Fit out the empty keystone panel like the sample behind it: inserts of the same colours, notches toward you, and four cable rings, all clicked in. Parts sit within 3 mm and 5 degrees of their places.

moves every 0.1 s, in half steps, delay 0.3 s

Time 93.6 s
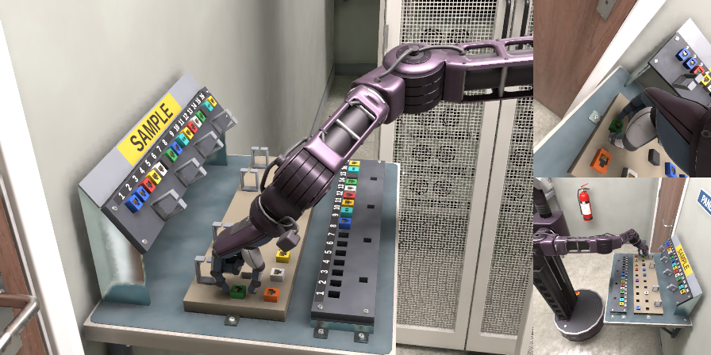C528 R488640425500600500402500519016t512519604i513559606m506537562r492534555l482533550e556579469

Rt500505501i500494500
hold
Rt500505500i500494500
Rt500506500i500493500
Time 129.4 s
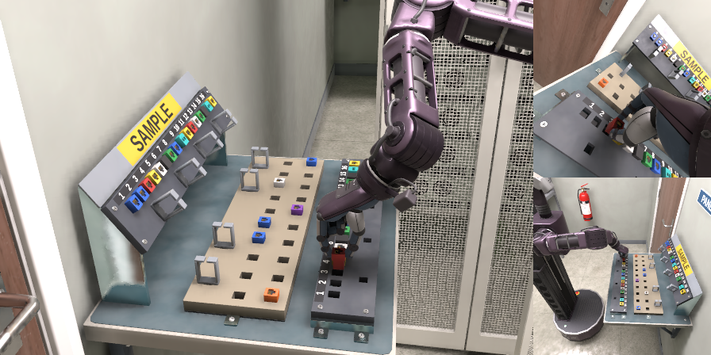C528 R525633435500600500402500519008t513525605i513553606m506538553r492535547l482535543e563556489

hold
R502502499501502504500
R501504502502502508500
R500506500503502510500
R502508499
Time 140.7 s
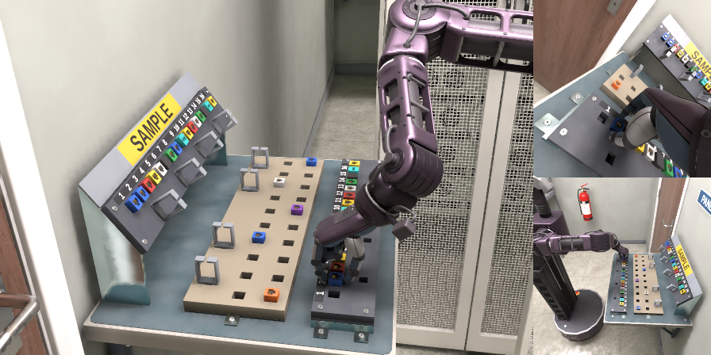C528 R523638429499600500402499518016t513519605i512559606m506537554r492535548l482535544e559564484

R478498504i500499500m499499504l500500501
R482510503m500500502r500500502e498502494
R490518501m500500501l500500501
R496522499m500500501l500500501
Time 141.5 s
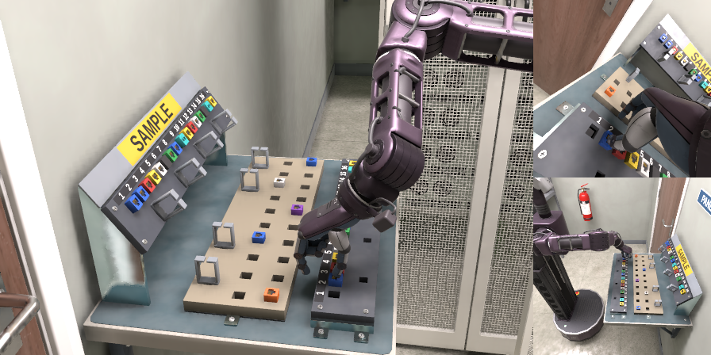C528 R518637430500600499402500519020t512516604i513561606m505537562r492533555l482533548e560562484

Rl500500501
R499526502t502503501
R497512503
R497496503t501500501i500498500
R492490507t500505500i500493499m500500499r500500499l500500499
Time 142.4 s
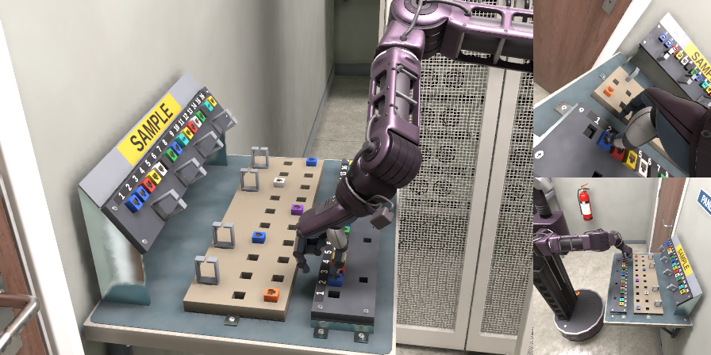C528 R517636431501600499402501519017t513518605i513559606m505536562r492534555l482533550e560562485

R447498569e514498533
R444500574e513500530
R446500574e512506528
R452498564
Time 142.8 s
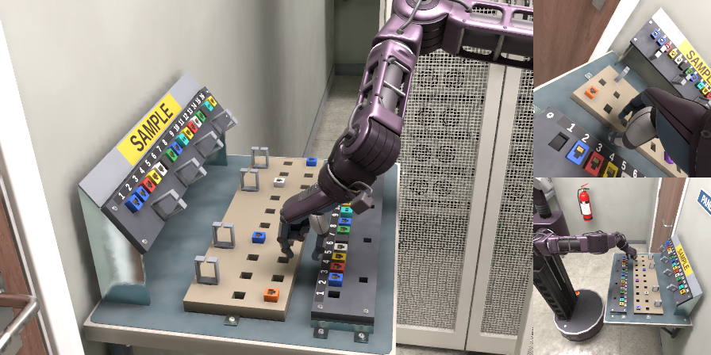C528 R510635440500600500402500519016t513520605i513559606m505536563r492533556l482533550e562561490

R462502548
R476504532
R485506519
hold
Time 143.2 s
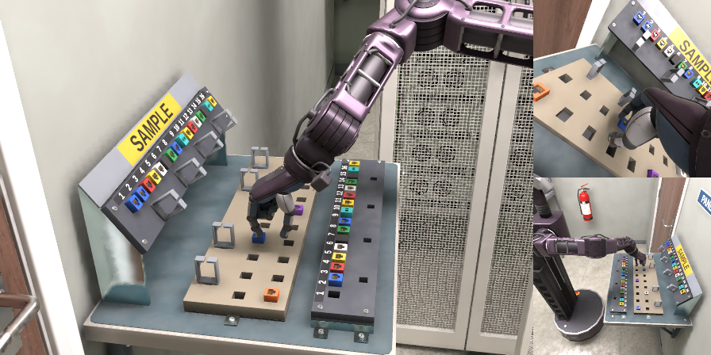C528 R499635455500600500402500519016t513520605i513559606m505536563r492533556l482533551e565562496

R500500500
hold
hold
R501514498
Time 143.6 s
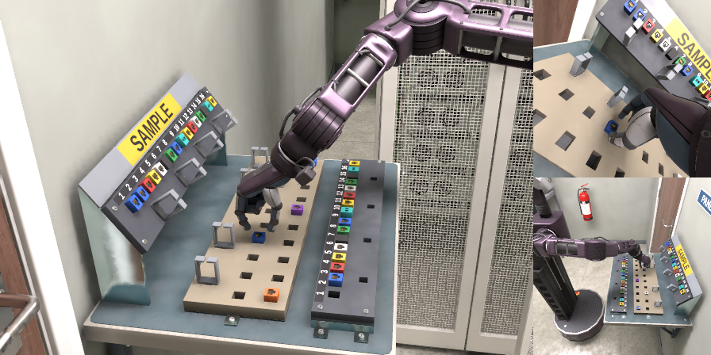C528 R495636461500600500402500519016t513520605i513559606m505536563r492533556l482533551e565564497

R499526498
R501526498
R501514498
R503506497
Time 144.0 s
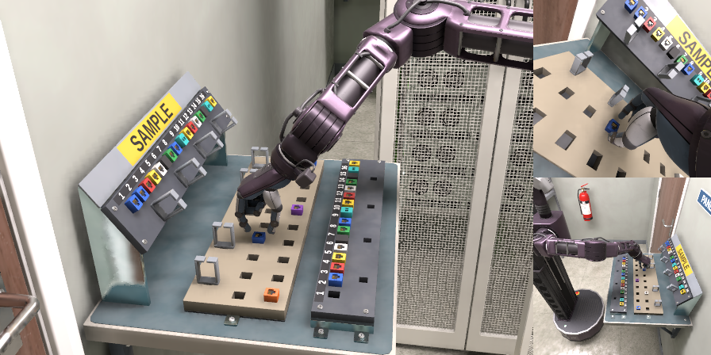C528 R495638461500600500402500519016t513520605i513559606m505536563r492533556l482533551e565565497

hold
R501500498
Rt500506500i500494500
hold
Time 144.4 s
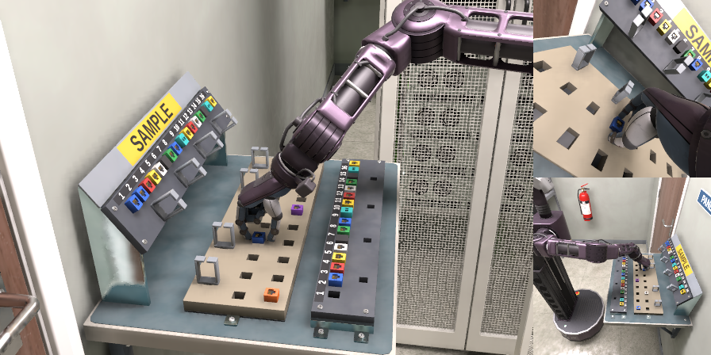C528 R495641461500600500402500519016t513520605i513559606m505536563r492533556l482533551e564567497

Rt500506500i500493500
Rt500506500i501493500
Rt500502499i501496499
Rt500507498i501492497m500500498r500501499l500500498
R501500498t500510497i501489496m500500497r500500497l501500498
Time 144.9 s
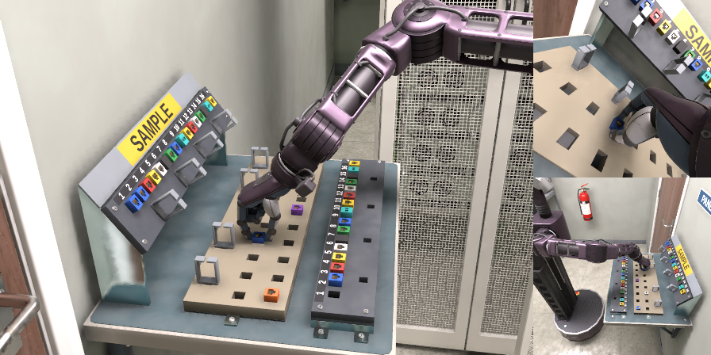C528 R495641461500600500402500519009t513524605i513555606m505536563r492533556l482533551e564567497

R501492498
R501484498t501511497m500500497l501500498
R501472498m500500497r500500498
R503464495t501510497r500500498l500500498e501472498
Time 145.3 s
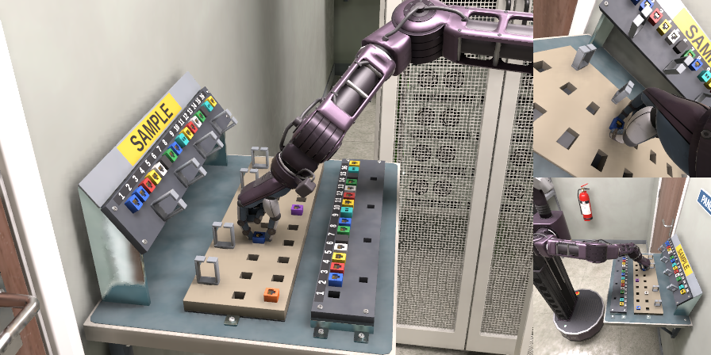C528 R495641461500600500402500519007t513525605i513553605m505537561r492534555l482533549e564568497

R511456487
R523458471m500500497r500500498l500500498
R540470445
R556486419r500500498l500501498
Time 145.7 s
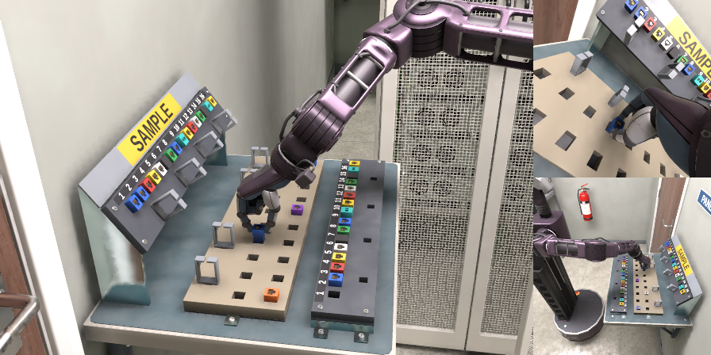C528 R495636460500600500402500519007t513525605i513553605m505537558r492533552l483533547e565564497

R565496408m500500498r500501498
R568498405e482486453
R568500405
R567500408m500501499r499501499l500501499
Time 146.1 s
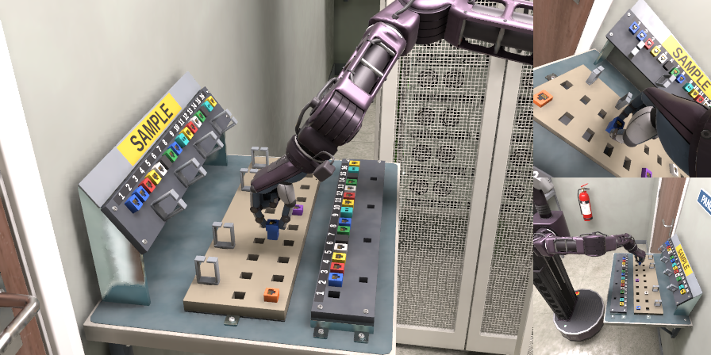C528 R502630450500600500402500519007t513525605i513553605m505537555r492533550l482533545e565559495

R558506421
R545512439
R525518464e491508467
R510522485r500501499l500501499
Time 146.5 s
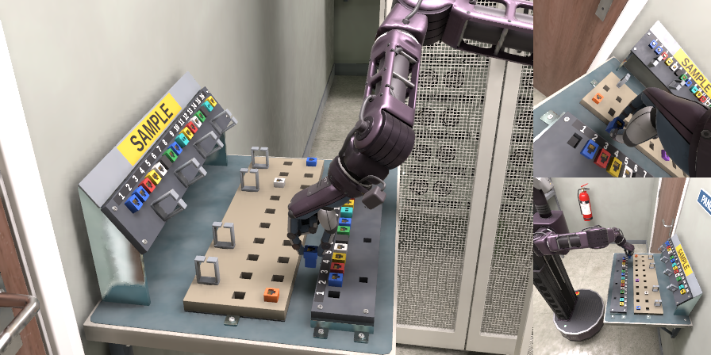C528 R516630431499600500402499519007t513525605i513553605m505537554r492534548l482534544e561557485

R503514497
hold
hold
hold
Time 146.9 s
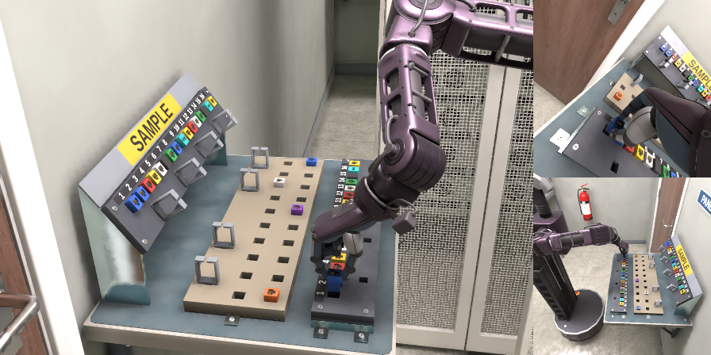C528 R522633422500600500402500519008t513525605i513553605m505538553r491535548l482535543e559559478

hold
R500502500
R500504500500502500500
R500508500
R502510499
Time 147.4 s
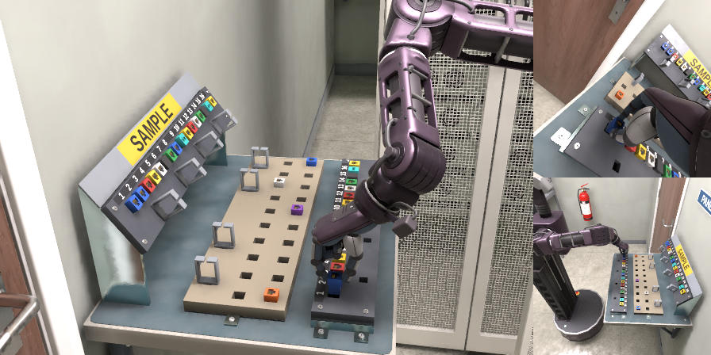C528 R523634422500600500402500519008t513525605i513553605m505538553r491536547l482536543e559559478

R502510499
R501510498
R501512498
R501512498
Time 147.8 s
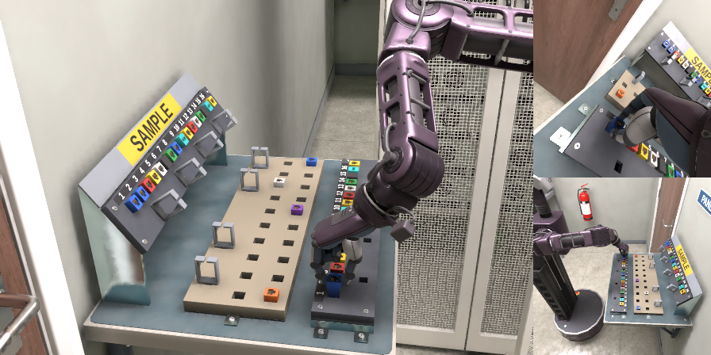C528 R522636423500600500402500520008t513525605i513553605m505538553r491536547l482536543e558561478

R501510498
R502508499
R502504499
hold
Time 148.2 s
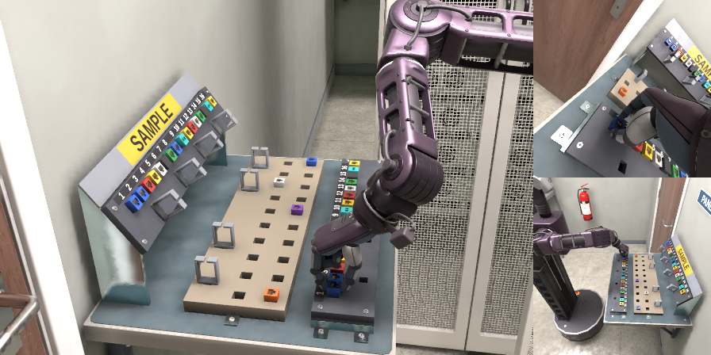C528 R522638423500600500402500520008t513525605i513553605m505538553r491536547l482536543e558562477

hold
R501500498t501506499i501495499
R501502498t500501500i500499500
Rt500498500i500502500
R502498499t500496500i500504500
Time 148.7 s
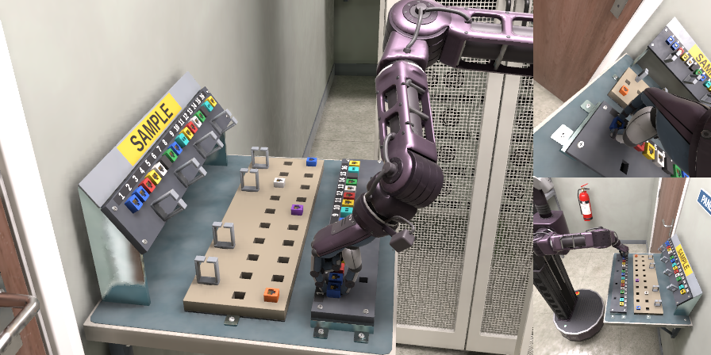C528 R522639423500600500402500520007t513525605i513553605m505538553r491536547l482536543e558563477

R500492500t500493500i500507500m500500502r500500501l500500501
R498484501r500499503l500499502
R492480500i500503500m500499506l501498505
R486482502502498499500t500499500m500499506r500499506l500499503
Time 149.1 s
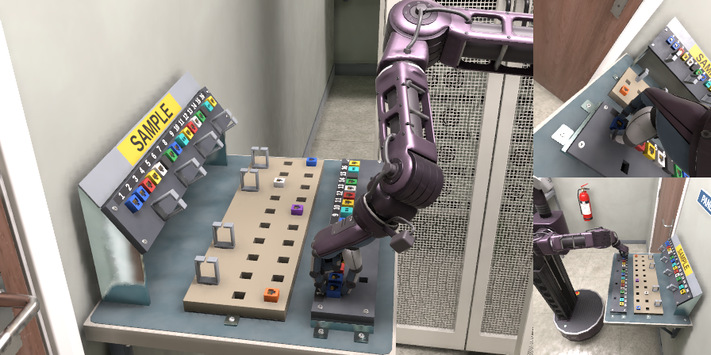C528 R522639423500600500402500520011t513523605i513556606m505538553r491536547l482536543e558564477

R480488504m500499506l501499504
R478498504500500500500r500500502l500499503
R482510503r500500502e499504496
R490520501m500500501
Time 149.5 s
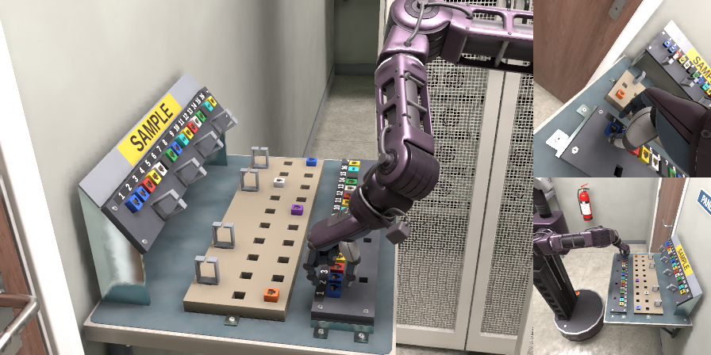C528 R521636423500600500402500520018t513518605i513561606m505537558r492534551l482534547e558562478

R496522499
R500530500r500500501
R500530500t501502500
R498530501
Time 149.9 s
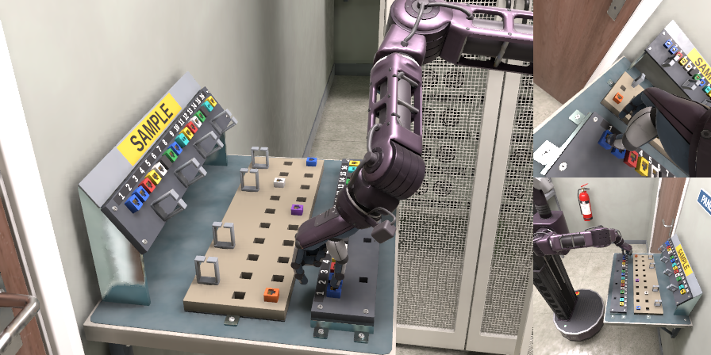C528 R517637424500600500402500520020t512516605i513561606m505536562r492534554l482533549e558562477

Rt502502500
hold
R498526501
R498512501t502503501
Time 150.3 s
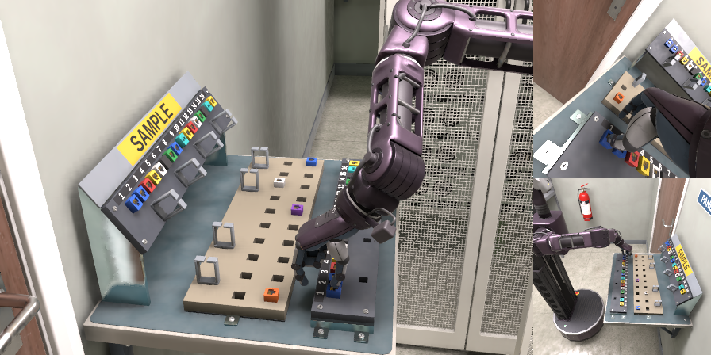C528 R517637424501600499402501520019t511517604i513561606m506536562r492534555l482533550e558563478

R498494501t502497502i500505500
R498482499t502496502
R498470499t501495501
R496458499t500497499e505472503
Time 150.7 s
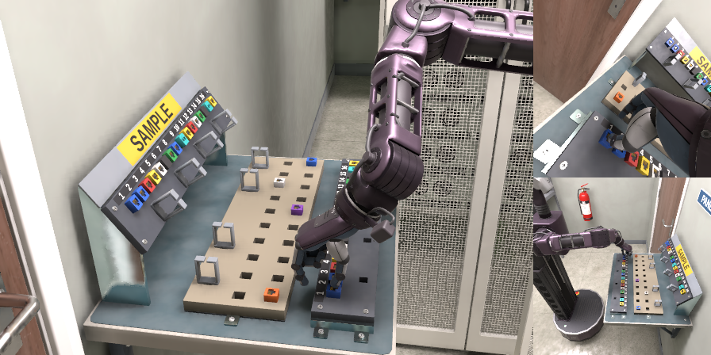C528 R517637424502600499402502520019t512517604i513561606m506536562r492534555l482533550e558563478

R484452503t499499499e507466502
R451466510e504482499
R420484519
R407496523
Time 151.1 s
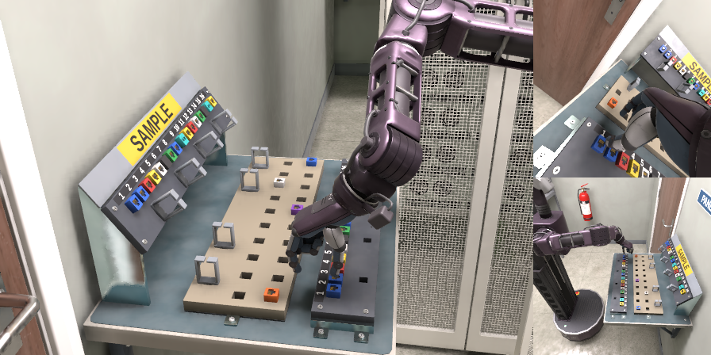C528 R515630424500600500402500520026t514513605i513566606m505536562r492534555l482533550e559559478

R406498521
R406500521
R410500520
R421500516
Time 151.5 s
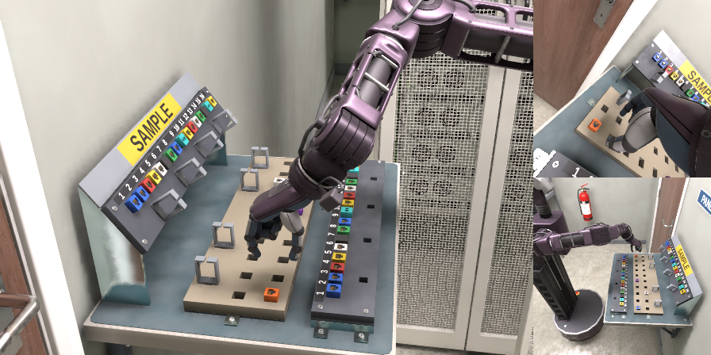C528 R499627428501600500402501520026t513513605i513566606m505536562r492534555l482533550e559559477

R437502514e494546464
R459504508e496542472
R474508505e498530478
R488506501
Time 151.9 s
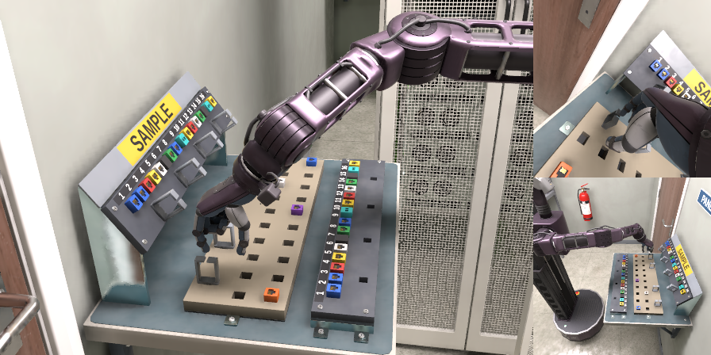C528 R481627433501600500402501520026t513513605i513566606m505536562r492534555l482533550e556567470

hold
hold
hold
R503516497
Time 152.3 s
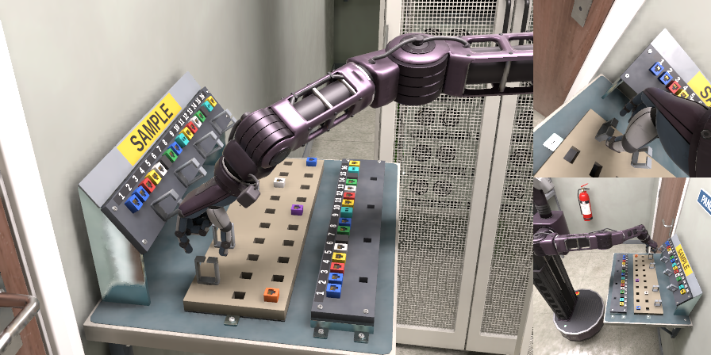C528 R476628434501600500402501520026t513513605i513566606m505536562r492534555l482533550e556573465

R503530497e502528499
R501528498e501536498
R502518499
hold
hold
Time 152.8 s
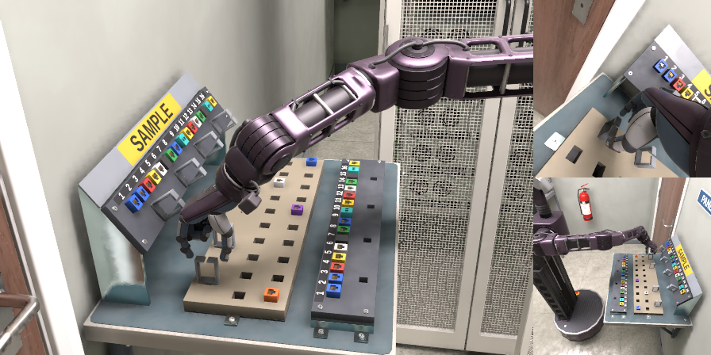C528 R476631433500600500402500520026t513513605i513566606m505536562r492534555l482533550e556576465

hold
Rt500505500i500494500
hold
Rt500505500i500493500
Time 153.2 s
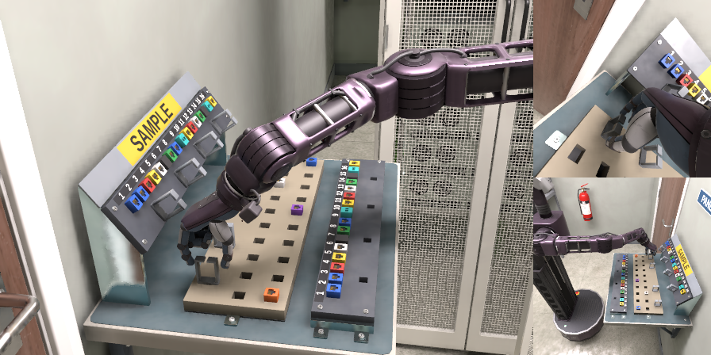C528 R476634434500600500402500520026t513513605i513566606m505536562r492534555l482533550e556579465

Rt500505500i500493500
Rt500502500i500496499
Rt500506499i501492498m500500499r500500499
Rt501511498i502488497m500500497r500500497l501500498
Rt501513497i502487497
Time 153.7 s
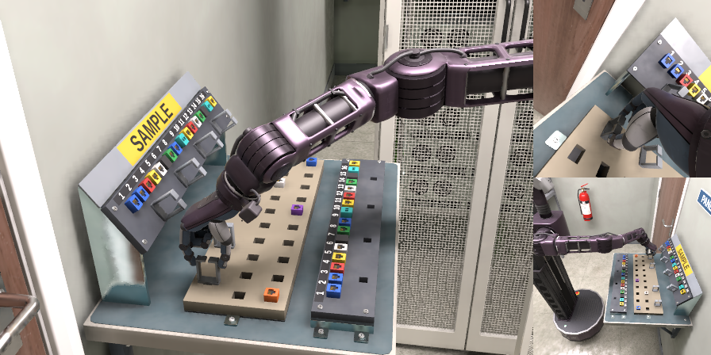C528 R476634434500600500402500520019t513517605i512561606m506536562r492534555l482533550e556579465

R502496499t501514497i502487497m500500497
R502488499m500500497r500500498l501500498
R502476499r500500498e499498504
R501468498m500500497r500500498l500500498e499496502
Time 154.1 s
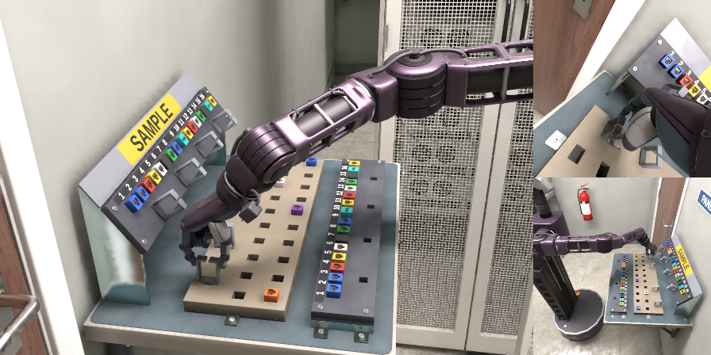C528 R476634434500600500402500520018t513517605i513559605m506536560r492534553l482533548e556579465

R510462499
R526456497t501512497m500500497r500500498l500500498
R553464495e504464557
R584482495e513466573
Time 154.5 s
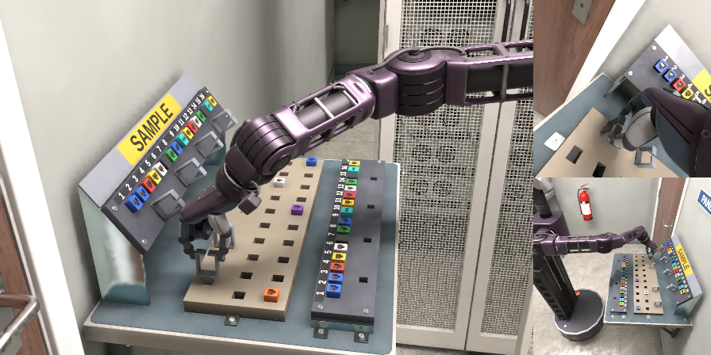C528 R476630434500600500402500520018t513518605i513559606m506536557r492534551l483533546e556578466

R607492494m500501499r500501498l500501499e518460576
R614498492e520452561
R616500491e519442543
R616500491e518432526
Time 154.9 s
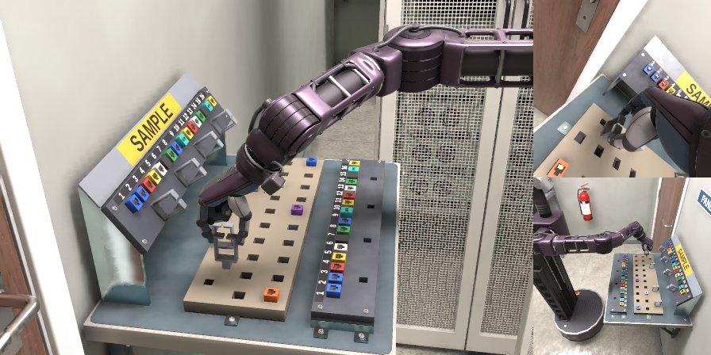C528 R486623433500600500402500520018t513518604i513559606m506536554r492534549l482533544e557571477

R616500491e517424510
R614502492e516430497
R606506492e515436485
R586512494e508462483
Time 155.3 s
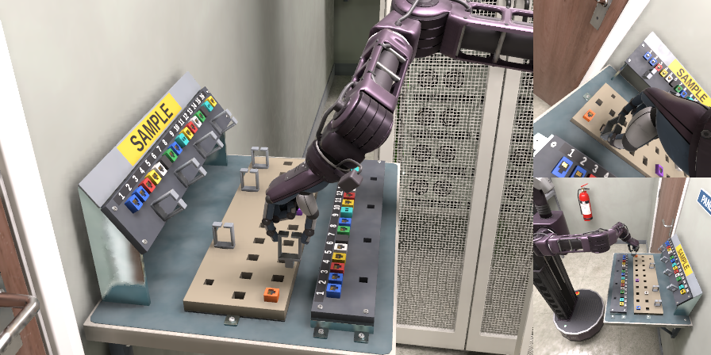C528 R510622432499600500402499520018t513518604i513559606m506537553r492535548l482534544e561560487

R557520494
R526524497
R508520498
hold
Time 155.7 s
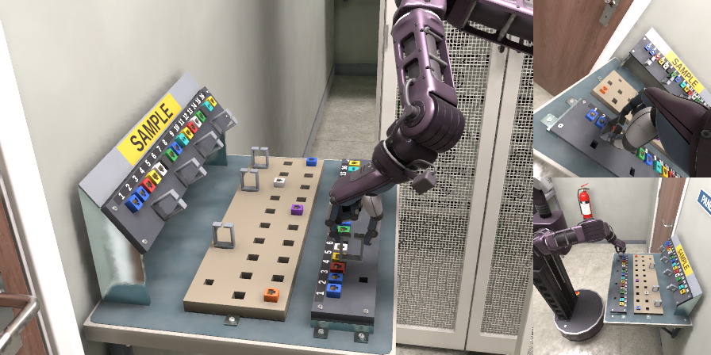C528 R531624430499600500402499520018t513518604i513559606m506537553r492535547l482534544e564548485

R501502498
hold
hold
hold
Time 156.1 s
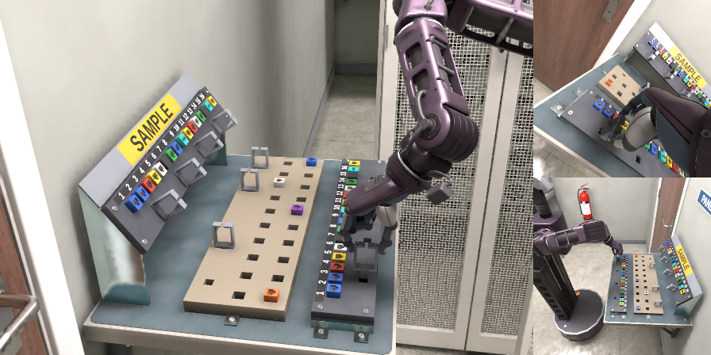C528 R534627430500600500402500520018t513518604i513559606m506537553r492535547l482534544e563550485

R498502499501502498500
R498506499503504495500
R499510498
R501512498
R502510499
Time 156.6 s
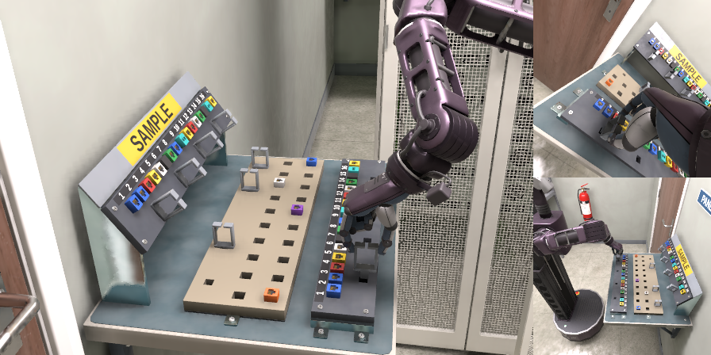C528 R534628430501600500402501520018t513518604i513559606m506537553r492535547l482534544e563550484

R502510499
R502512499
R501510498t502513498i501487497r500501499l500501499
hold
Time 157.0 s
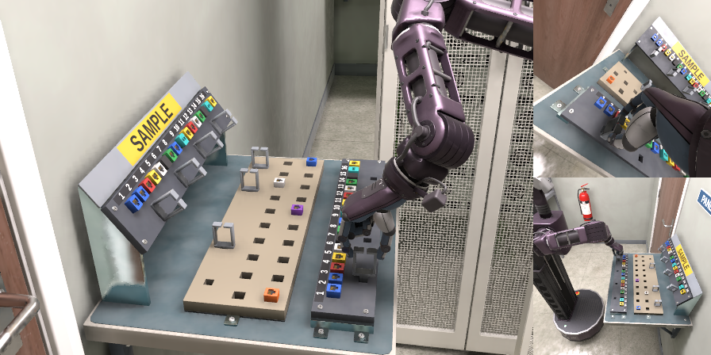C528 R534630430502600501402502521018t513518604i513559606m506537553r492535547l482534544e562551483

hold
hold
R501500498t501508498i501491498
R501502498t500502500i500498500
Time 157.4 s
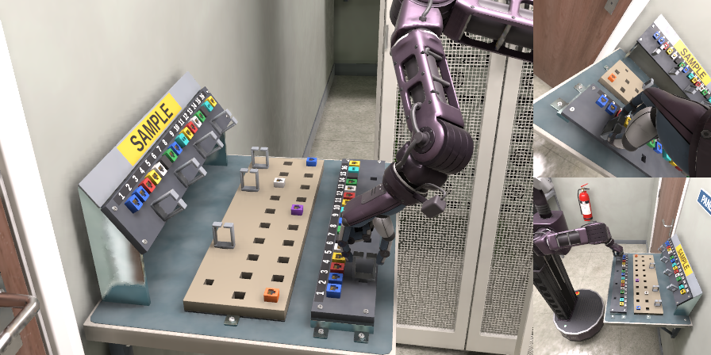C528 R534632430502600501402502521018t514518605i513559606m506537553r492535547l482535543e561553483

Rt500498500i500502500
R502498499t500496500i500504500
R502488499499498502500t500494500i501507500m500500501r500500501l500500501
R498478501497496505500t499494500i500507500m500499505l500499503
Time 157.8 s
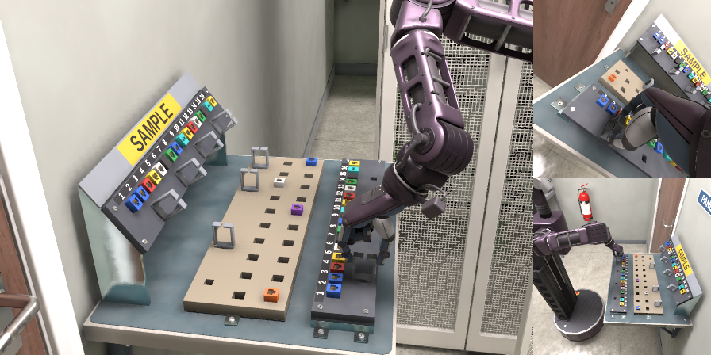C528 R534632430502600501402502521019t514517605i513560606m506537553r492535547l482535543e561553483

R492476500t499497500i500504500m500499506r500499505l501497503
R486482502m500499506r500499504l500499503
R474490505m500500505r499500504e504490501
R467498508r500499504l500500502
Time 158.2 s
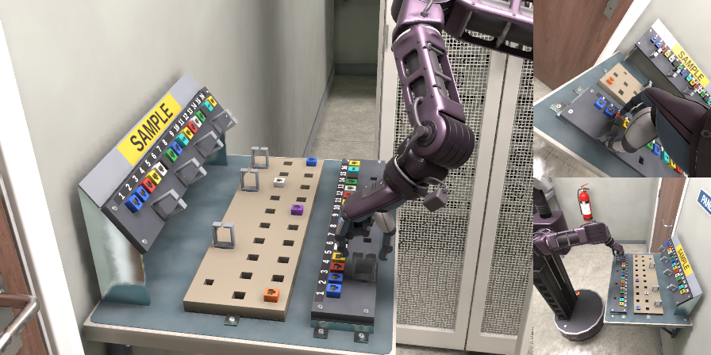C528 R534629431500600500402500520028t514511605i513567606m506537556r492535548l482534544e562552485

R474510505r500499504
R486520502
R494522500l500500501
R500530500l500500501
